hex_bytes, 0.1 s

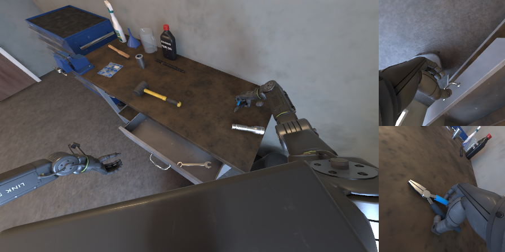R 327 619 525, 0 100 0, -75 0 66, 28, tips 13 12 91, 13 68 92, 6 36 62, -8 34 56, -18 33 50. L -334 590 172, 67 48 56, 27 -87 42, 34, tips 13 -16 104, 17 -62 105, 4 -63 105, -11 -63 102, -23 -65 92. Camera 1498, 0 86 51, 100 0 0

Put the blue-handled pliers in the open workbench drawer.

800800800800800800B7E8018198027F681A7F9800800800800800800800800800800800800800800800926800800800800800800800800800800800800800800800
